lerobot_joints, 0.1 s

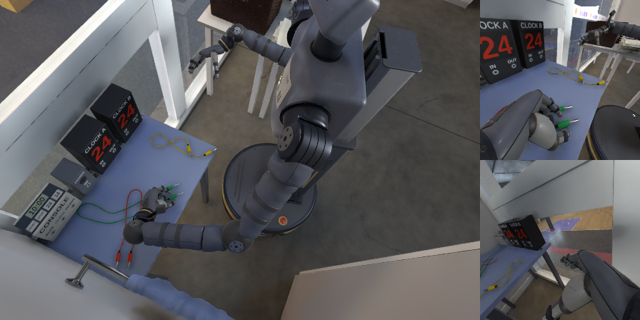R joints -16 19 23 106 79 -67 -1, 417 -269 91, 6 81 -58, 100 -7 0, 96, tips 15 -12 123, 21 106 124, 4 106 125, -13 107 122, -28 104 102. L joints 20 36 -16 66 91 -90 -47, 438 279 26, -51 -37 -78, -59 81 1, 14, tips 15 -27 124, 15 -67 125, 6 -43 74, -10 -40 67, -22 -39 60. Torso joints 634. Base. Camera 232 559 1052, -2 -42 -91, -99 -14 9
{"right_j1.pos": -15.7, "right_j2.pos": 18.9, "right_j3.pos": 22.8, "right_j4.pos": 106.3, "right_j5.pos": 78.8, "right_j6.pos": -66.6, "right_j7.pos": -0.6, "right_grip.pos": 100, "right_thumb_x.pos": 15.0, "right_thumb_y.pos": -12.0, "right_thumb_z.pos": 123.1, "right_index_x.pos": 21.1, "right_index_y.pos": 105.6, "right_index_z.pos": 124.2, "right_middle_x.pos": 4.0, "right_middle_y.pos": 106.3, "right_middle_z.pos": 125.3, "right_ring_x.pos": -12.5, "right_ring_y.pos": 106.7, "right_ring_z.pos": 121.6, "right_little_x.pos": -28.1, "right_little_y.pos": 104.4, "right_little_z.pos": 102.2, "left_j1.pos": 20.4, "left_j2.pos": 36.4, "left_j3.pos": -15.8, "left_j4.pos": 66.1, "left_j5.pos": 90.5, "left_j6.pos": -90.0, "left_j7.pos": -46.5, "left_grip.pos": 14, "left_thumb_x.pos": 15.0, "left_thumb_y.pos": -26.8, "left_thumb_z.pos": 124.0, "left_index_x.pos": 15.5, "left_index_y.pos": -67.1, "left_index_z.pos": 125.0, "left_middle_x.pos": 6.3, "left_middle_y.pos": -43.5, "left_middle_z.pos": 74.5, "left_ring_x.pos": -10.1, "left_ring_y.pos": -40.3, "left_ring_z.pos": 66.6, "left_little_x.pos": -21.6, "left_little_y.pos": -39.4, "left_little_z.pos": 59.7, "t1.pos": 633.8, "forward.pos": 0.0, "left.pos": 0.0, "turn_left.pos": 0.0}

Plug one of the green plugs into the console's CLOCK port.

{"right_j1.pos": -15.7, "right_j2.pos": 18.9, "right_j3.pos": 22.8, "right_j4.pos": 106.3, "right_j5.pos": 78.8, "right_j6.pos": -66.6, "right_j7.pos": -0.6, "right_grip.pos": 100, "right_thumb_x.pos": 14.9, "right_thumb_y.pos": -12.0, "right_thumb_z.pos": 123.1, "right_index_x.pos": 21.1, "right_index_y.pos": 105.6, "right_index_z.pos": 124.3, "right_middle_x.pos": 3.9, "right_middle_y.pos": 106.3, "right_middle_z.pos": 125.3, "right_ring_x.pos": -12.6, "right_ring_y.pos": 106.7, "right_ring_z.pos": 121.6, "right_little_x.pos": -28.2, "right_little_y.pos": 104.3, "right_little_z.pos": 102.2, "left_j1.pos": 20.6, "left_j2.pos": 35.5, "left_j3.pos": -16.2, "left_j4.pos": 63.8, "left_j5.pos": 89.9, "left_j6.pos": -89.2, "left_j7.pos": -48.3, "left_grip.pos": 14, "left_thumb_x.pos": 15.1, "left_thumb_y.pos": -26.7, "left_thumb_z.pos": 124.0, "left_index_x.pos": 15.3, "left_index_y.pos": -67.4, "left_index_z.pos": 125.0, "left_middle_x.pos": 6.3, "left_middle_y.pos": -43.4, "left_middle_z.pos": 74.5, "left_ring_x.pos": -10.2, "left_ring_y.pos": -40.4, "left_ring_z.pos": 66.0, "left_little_x.pos": -21.1, "left_little_y.pos": -39.7, "left_little_z.pos": 59.4, "t1.pos": 633.9, "forward.pos": 0.0, "left.pos": 0.0, "turn_left.pos": 0.0}
